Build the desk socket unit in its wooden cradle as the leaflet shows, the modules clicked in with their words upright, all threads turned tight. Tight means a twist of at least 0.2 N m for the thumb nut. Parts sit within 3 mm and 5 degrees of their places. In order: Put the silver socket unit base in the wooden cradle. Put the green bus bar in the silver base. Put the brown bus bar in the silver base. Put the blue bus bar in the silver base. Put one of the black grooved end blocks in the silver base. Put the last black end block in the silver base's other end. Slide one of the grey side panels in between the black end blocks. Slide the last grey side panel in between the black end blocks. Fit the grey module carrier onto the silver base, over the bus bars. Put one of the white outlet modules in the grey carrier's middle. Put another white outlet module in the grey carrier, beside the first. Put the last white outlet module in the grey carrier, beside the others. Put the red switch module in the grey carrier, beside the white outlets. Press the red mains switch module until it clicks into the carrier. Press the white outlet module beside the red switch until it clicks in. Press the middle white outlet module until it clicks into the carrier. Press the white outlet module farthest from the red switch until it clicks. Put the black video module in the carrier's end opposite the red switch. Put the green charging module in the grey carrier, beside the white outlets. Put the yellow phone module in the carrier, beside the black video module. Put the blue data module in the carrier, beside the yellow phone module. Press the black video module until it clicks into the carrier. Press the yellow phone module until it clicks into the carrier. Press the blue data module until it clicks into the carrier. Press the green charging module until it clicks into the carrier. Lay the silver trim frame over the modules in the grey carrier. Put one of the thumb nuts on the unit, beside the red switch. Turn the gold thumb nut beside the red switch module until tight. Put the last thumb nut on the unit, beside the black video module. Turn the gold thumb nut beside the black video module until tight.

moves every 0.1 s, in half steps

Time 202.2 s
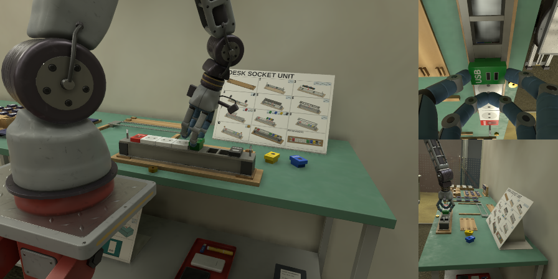C518 R491559429469594510470500405042t518471646i518529646m482505645r482495645e473419389

R500518500
R500514500
R500510500
hold
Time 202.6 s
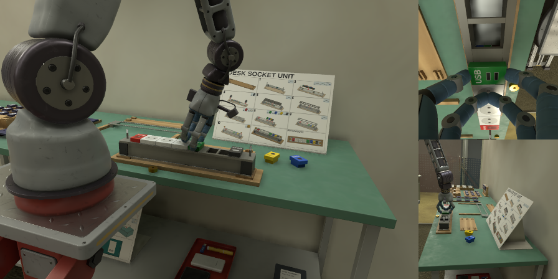C518 R491561429469594510470500405042t518471646i518529646m482505645r482495645e475421391

R500502500
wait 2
Rt500510498i500486497m500488494r500512494
Rt500501500i500499500m500499500r500501500
Rt500499500i500501500m500501500r500499500
hold
Rt500499500i500501500m500500499r500500499
Rt500499500m500501500r500499500
Rt500495500i500504500m500504500r500496500
Rt500491500i500508500m500512500r500488500
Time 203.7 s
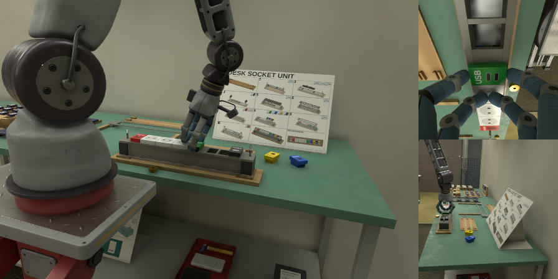C518 R491561429469594510470500405048t518468646i518532646m482507646r482492646e475421391

Rt500489500i500511500m500519500r500481500
Ri500509500m500522501r500478501
Ri500505500m500519501r500481501
Rt501500500i500501500m500516500r500486500
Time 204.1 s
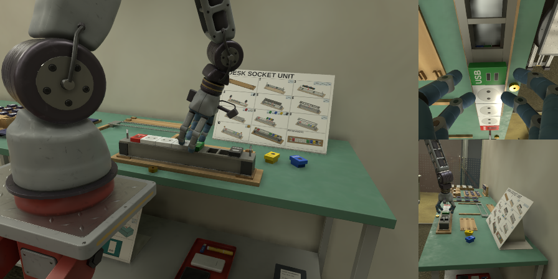C518 R491561429469594510470500405069t518457646i518542646m482526646r482473646e475421391

Rt501502500i500499500m500509500
Ri500498500m500504500r500497500
Rt500503500i500497500
Rt500503500i500497500
R500490500t500503500i500497500
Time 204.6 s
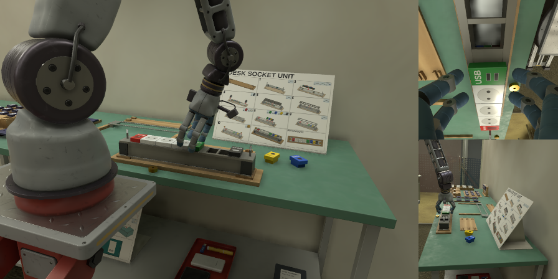C518 R491561429469594510470500405064t519460646i518540646m482537647r482463647e475421391

R502476500t500503500i500497500
R516464505500502500500
R541464514500506500500
R569474524500512500500
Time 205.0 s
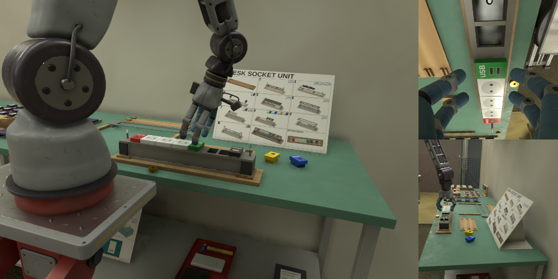C518 R493556430469594510469500405059t519463646i518538646m482537647r482463647e473419388

R592492533500518500500
R608506538500522500500
R617514541500522500500
R619514541500522500500
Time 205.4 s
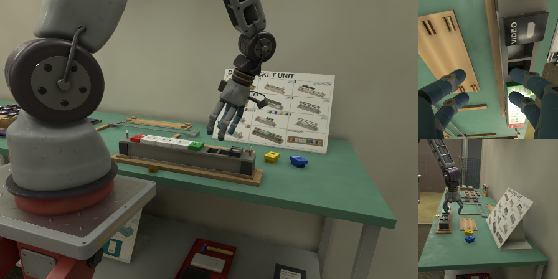C518 R512555437470594514457500410059t519463646i518537646m482537647r482463647e484425392

R619516541500524500500
R616516539500524498500
R614522539500522498500
R600528534502518498500
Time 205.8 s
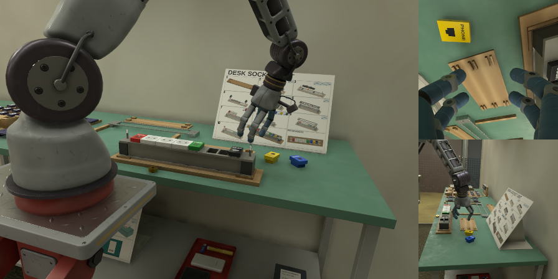C518 R536558445473594518443499418059t519463646i518537646m482537647r482463647e498435397

R580536527502514500500
R553538519
R529538512
R512528503
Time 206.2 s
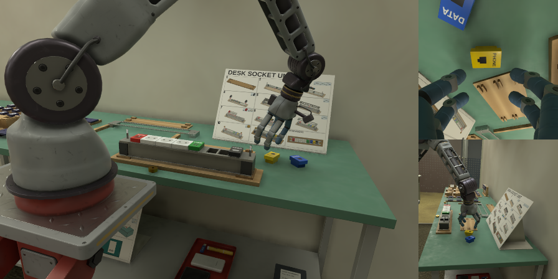C518 R550565451474594521437499422059t519463646i518537646m482537647r482463647e507445401

R504514500
hold
hold
R500514500
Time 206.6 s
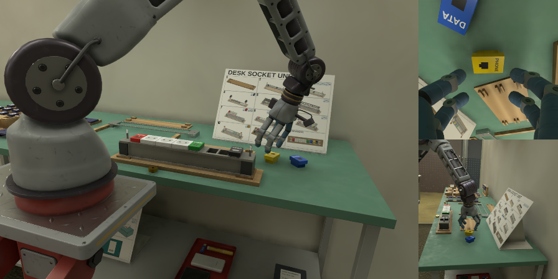C518 R551568451474594521437500422059t519463646i518537646m482537647r482463647e508446401

R500528500500502498500
R500532500
R498524500
R500516500
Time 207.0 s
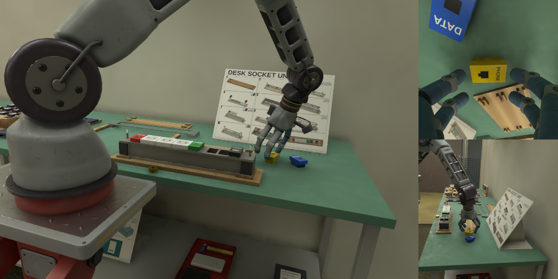C518 R551574451475595521436500423059t519463646i518537646m482537647r482463647e509449402

hold
R500500500
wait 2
Rt500503500i500497500m500497500r500503500
Rt500505500i500495500m500495500r500505500
Rm500495500r500505500
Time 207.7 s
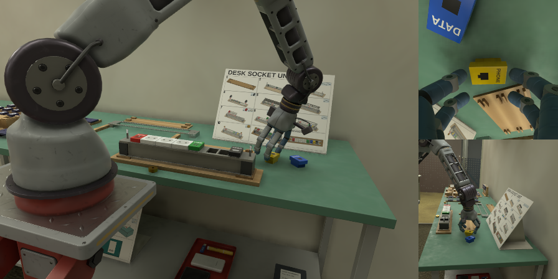C518 R551574451475595521436500423056t519464647i518536646m482536647r482464647e509449402

Rt500505500i500495500m500495500r500505500
Rt500505500i500495500m500495500r500505500
Rt500505500i500495500m500495500r500505500
Rt499500500i500500501m500495500r500505500
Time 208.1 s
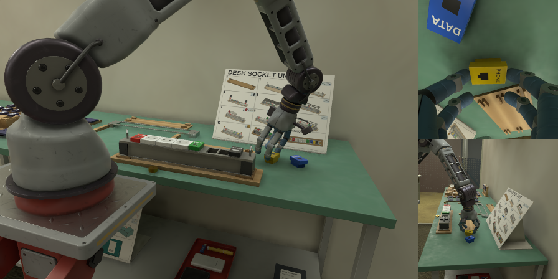C518 R551574451475595521436500423046t519470647i518531647m482531647r482470647e509449402

Rt500499500m500495500r500505500
Rm500495500r500505500
Ri500500499m500495500r500505500
Rm500495500r500505500
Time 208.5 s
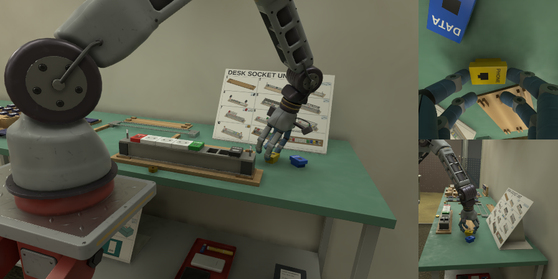C518 R551574451475595521436500423047t519469647i518532647m482524647r482476647e509449402

Rm500495500r500505500
Rm500495500r500505500
Rm500495500r500505500
Rm500495500r500505500
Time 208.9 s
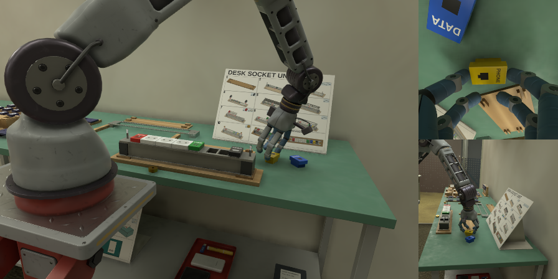C518 R551574451475595521436500423048t519469647i518532646m482519647r482482647e509449402

Rm500495500r500505500
Rm500495500r500505500
Rm500495500r500505500
Rm500495500r500505500
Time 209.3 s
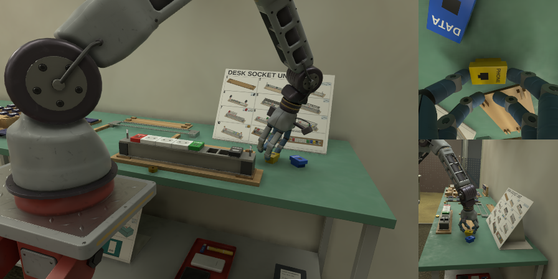C518 R551574451475595521436500423048t519469647i518532646m482513647r482488647e509449402

Rm500495500r500505500
Rm500495500r500505500
Rm500495500r500505500
Rt500504499i500495499m500495498r500505498
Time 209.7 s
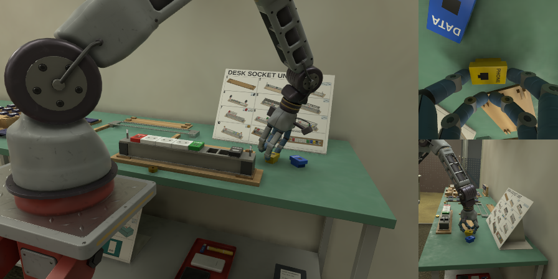C518 R551574451475595521436500423048t519469647i518532646m482508647r482493647e509449402

Rt500512497i500484497m500486493r500514493
Rt500501500i500500501m500497499r500503499
Rt500506499i500491499m500490496r500510496
Rt500513496i500480494m500481490r500519490
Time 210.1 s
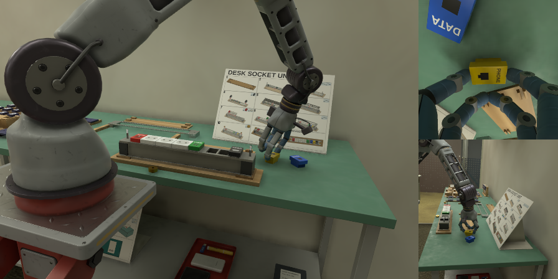C518 R551574451475595521436500423045t519470646i518531647m482507647r482494647e509449402

Rt500519494i500472491m500474485r500526485
hold
Rt500519494m500474485r500526485
R500492500
R500478500500498500500
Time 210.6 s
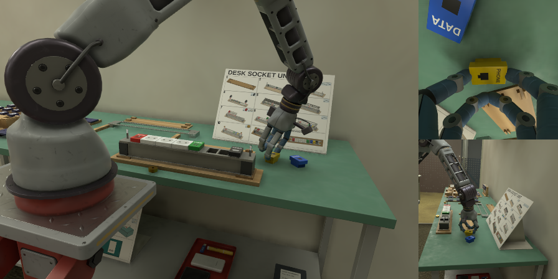C518 R551574451475595521436500423042t519472646i518530646m482505646r482495646e509449402

R498464498500490500500
R498460498500476500500
R496458496500458500500
R494458494498440500500
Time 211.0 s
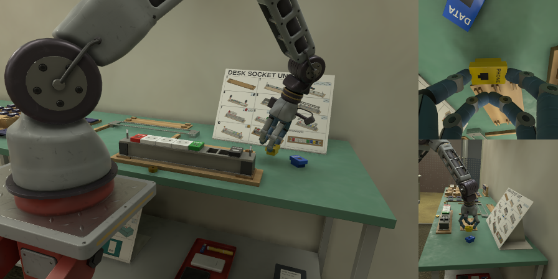C518 R551566450472595517449501414042t519472646i518530646m482505646r482495646e507446402

R488460493498424500500
R483464491500410500500
R481466487500400500500
R477470483498396500500
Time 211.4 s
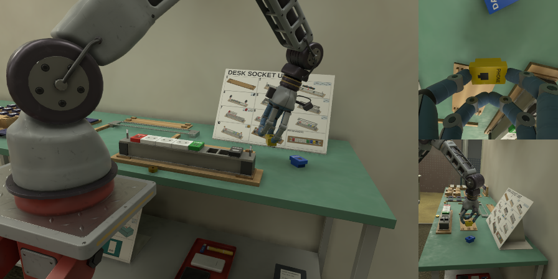C518 R548559448468595501498501400042t519472646i518530646m482505646r482495646e504445404

R473474482498396500500
R469480480498396500500
R467484478500396500500
R467488476500396502500
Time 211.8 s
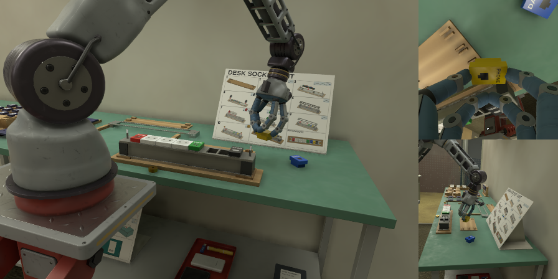C518 R543554444476595479565500424042t519472646i518530646m482505646r482495646e497441408

R466490474500396502500
R464492474498396500500
R462494474500396500500
R462494474500396500500
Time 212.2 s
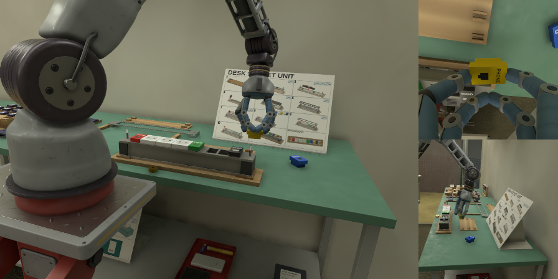C518 R536553437499595468600500496042t519472646i518530646m482505646r482495646e486433406

R464494472500396500500
R464494470500396500500
R464494470498400500500
R464494470498404500500
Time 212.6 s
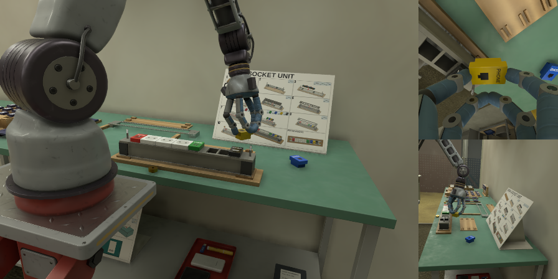C518 R529552431520595475577500563042t519472646i518530646m482505646r482495646e474423399

R464496470500416500500
R466498468500430500500
R466500470500450500500
R466504470500470502500
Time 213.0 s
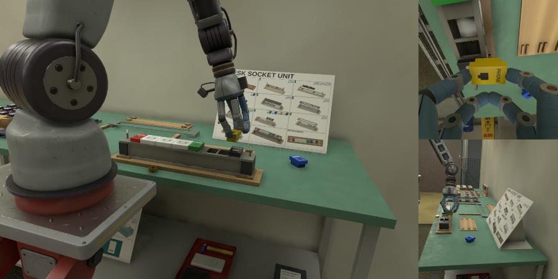C518 R522551425530594488537500593042t519472646i518530646m482505646r482495646e466417390

R470510474500486502500
R477520477
R483520487
R492512494500500500500
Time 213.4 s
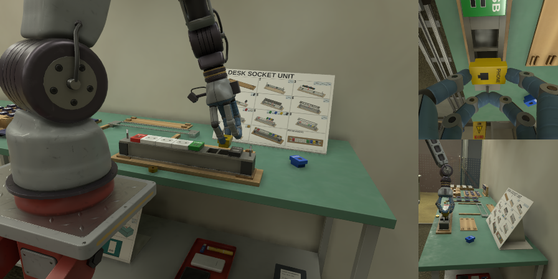C518 R517554421530595490531500595042t519472646i518530646m482505646r482495646e464416388

hold
hold
R500508498
R500518498500500498500
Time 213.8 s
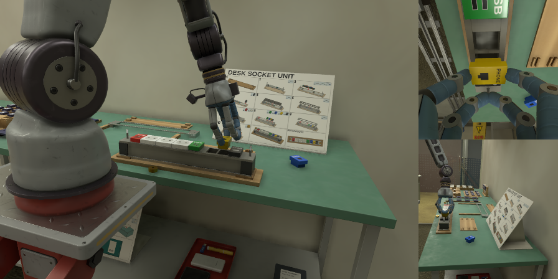C518 R517555421531595490531500595042t519472646i518530646m482505646r482495646e465416388

R500522498
R498520500
R498518500
R500518500
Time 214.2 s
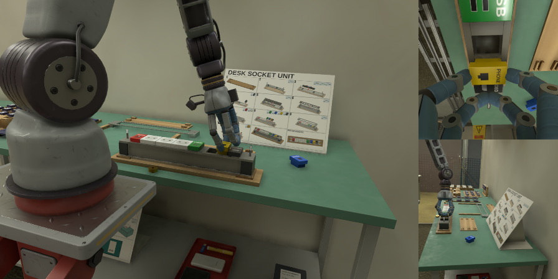C518 R517559421531594490530500595042t519472646i518530646m482505646r482495646e467418392

R500516500
R500510500
R500504500
hold
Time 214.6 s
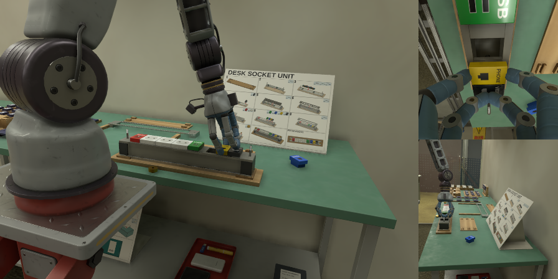C518 R517561421531594490530500595042t519472646i518530646m482505646r482495646e468419393

hold
R500500500
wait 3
Rt500511497i500483495m500484492r500516492
R500502500t500502500i500497500m500497499r500503499
Rt500499500i500501500m500501500r500499500
Rm500502500r500498500
Rt500499500r500498500
Ri500501500m500502500r500498500
Rt500496500i500504500m500504500r500495500
Rt500491500i500508500m500513500r500487500
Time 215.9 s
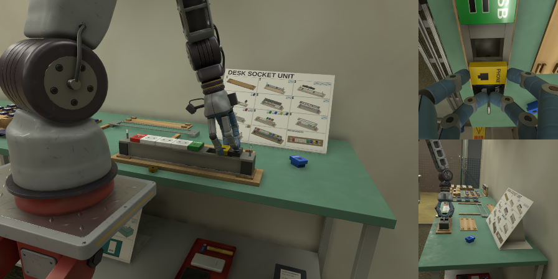C518 R517561421532594490530500595048t519469646i518533646m482508646r482493646e468419393

Rt500489500i500511500m500522500r500478500
Rt500490500i500510500m500529499r500471499
Rt500495500i500506500m500531498r500470498
Rt500499500i500502500m500527497r500472497
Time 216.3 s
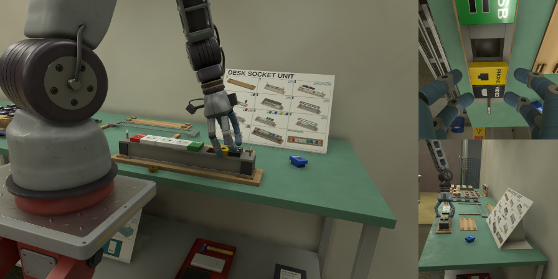C518 R517561421532594490530500595069t519458646i518543647m482530646r482471646e468419393

Rt500501500i500499500m500506501r500493501
Rt500502500i500498500m500495502r500504502
Rt500503500i500497500m500490502r500509502
Rt500503500i500497500m500493501r500507501
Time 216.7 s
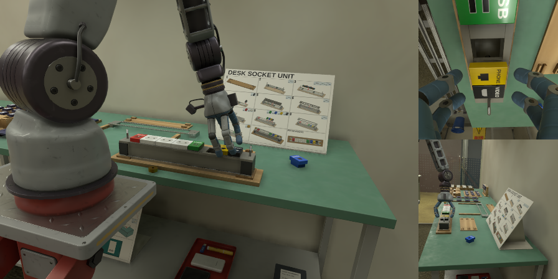C518 R517561421531594490530500595068t519459646i518542647m482540646r482460646e468419393

R500492500t500503500i500497500
R500478500t500503500i500497500
R506460502500496500500i500496500
R523446509498490500500
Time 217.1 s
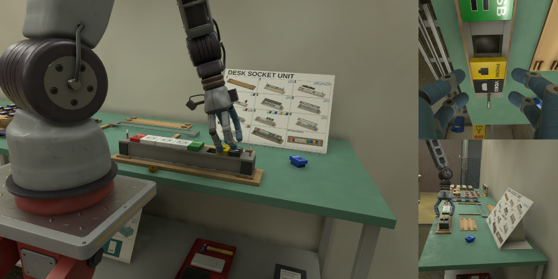C518 R517559421531594490530500595062t519462646i518539647m482537646r482463646e466417390

R547446517500482500500
R580470529500472500500
R606498538500464500500
R619522543500460500500
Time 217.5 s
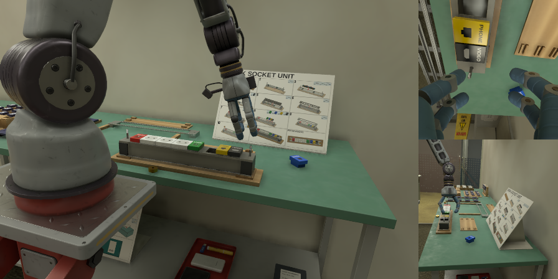C518 R532551426532595496512500599059t519462646i518537647m482537646r482463646e470418388

R619528541500458500500
R619532543500458500500
R619534543500458498500
R617534541500458498500
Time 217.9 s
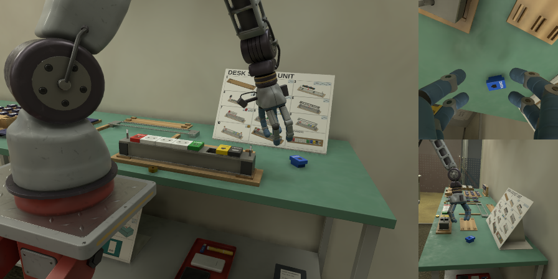C518 R555557436532595505484500599059t519462646i518537647m482537646r482463646e486427395

R606536538500464500500
R590536533502474500500
R568538526502484498500
R543534516
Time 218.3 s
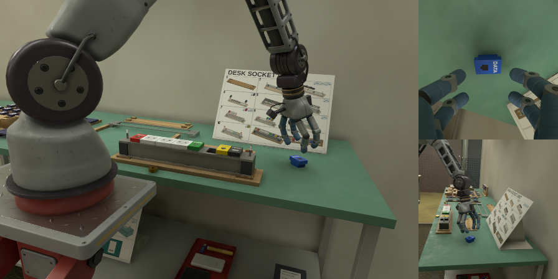C518 R573563442530595511466500594059t519462646i518537647m482537646r482463646e500438399

R523528509
R508514504500500500500
hold
R500500500
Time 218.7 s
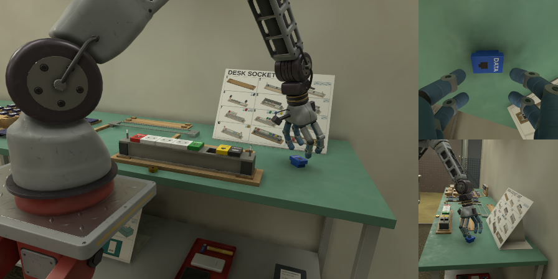C518 R577568444530595512464500593059t519462646i518537647m482537646r482463646e503442401

hold
R500502500
R500510500
R500524500
R500530500
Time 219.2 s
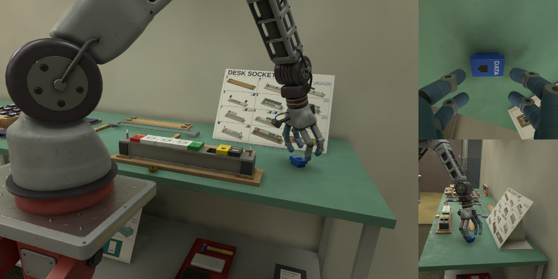C518 R577571444530595512464500593059t519462646i518537647m482537646r482463646e504443401

R498528498
R498518500
R500508500
hold
hold
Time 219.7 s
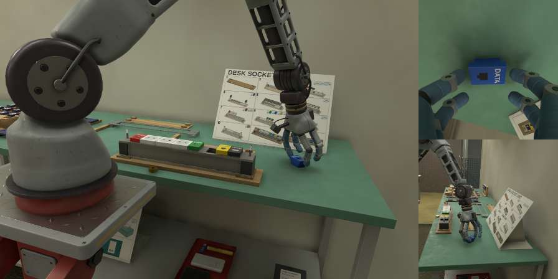C518 R577574444530595512464500593059t519463646i518537647m482537646r482463646e505445402

hold
Rt500503500i500497500m500497500r500503500
Rt500505500i500495500m500495500r500505500
Ri500495500
Rt500505500i500495500m500495500r500505500
Rt500505500i500495500m500495500r500505500
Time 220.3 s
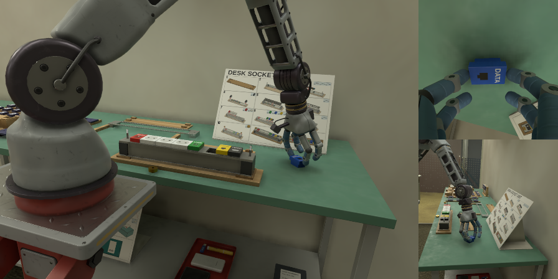C518 R577574444530595512464500593048t519468647i518532647m482532646r482468646e505445402

Rt500505500i500495500m500495500r500505500
Rt499500500i500499500m500495500r500505500
Rt500499500m500495500r500505500
Rm500495500r500505500
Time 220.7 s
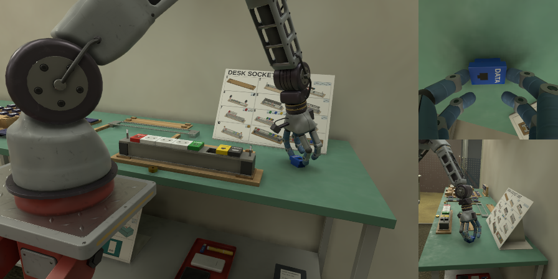C518 R577574444530595512464500593047t518469647i518531647m482527646r482473646e505445402

Rm500495500r500504500
Rm500495500r500504500
Rm500495500r500504500
Rm500495500r500504500
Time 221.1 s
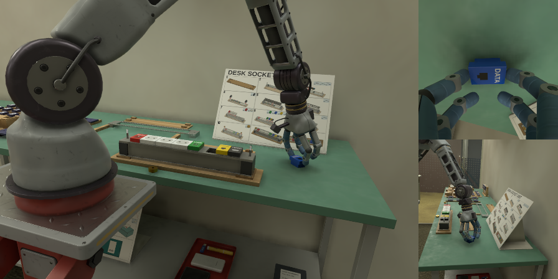C518 R577574444530595512464500593047t519468647i518531647m482520646r482479646e505445402

Rm500495500r500504500
Rm500495500r500504500
Rm500495500r500504500
Rm500495500r500504500
